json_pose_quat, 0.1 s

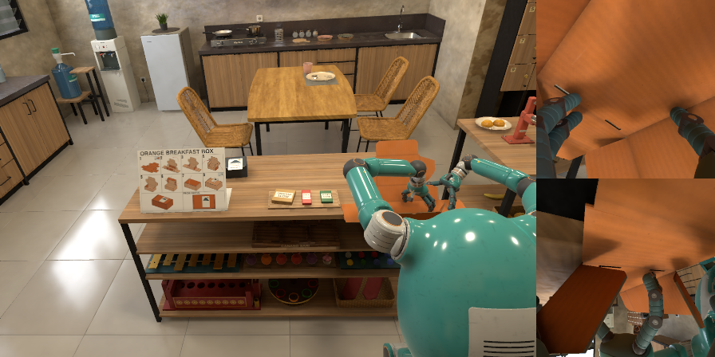R 571 -123 840, -35 72 -60, -90 -43 2, 126, tips 0 -98 130, 12 96 133, -12 96 133. L 561 -59 821, 21 -24 -95, 69 73 -3, 101, tips 0 60 145, 12 -58 147, -12 -58 147. Base. Camera -726 521 1813, 84 6 -54, 3 -100 -6
{"right": {"position": [0.571, -0.123, 0.840], "rotation": [0.233, -0.753, 0.483, 0.382], "gripper": 0.126, "thumb": [0.000, -0.098, 0.130], "index": [0.012, 0.096, 0.133], "middle": [-0.012, 0.096, 0.133]}, "left": {"position": [0.561, -0.059, 0.821], "rotation": [0.143, 0.363, 0.918, -0.075], "gripper": 0.101, "thumb": [0.000, 0.060, 0.145], "index": [0.012, -0.058, 0.147], "middle": [-0.012, -0.058, 0.147]}, "base": [0.000, 0.000, 0.000]}

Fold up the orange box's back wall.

{"right": {"position": [0.556, -0.123, 0.841], "rotation": [0.265, -0.760, 0.458, 0.378], "thumb": [0.000, -0.097, 0.130], "index": [0.012, 0.096, 0.132], "middle": [-0.012, 0.097, 0.132]}, "left": {"position": [0.559, -0.059, 0.808], "rotation": [0.137, 0.367, 0.917, -0.076], "gripper": 0.099, "thumb": [0.000, 0.057, 0.146], "index": [0.012, -0.060, 0.148]}}
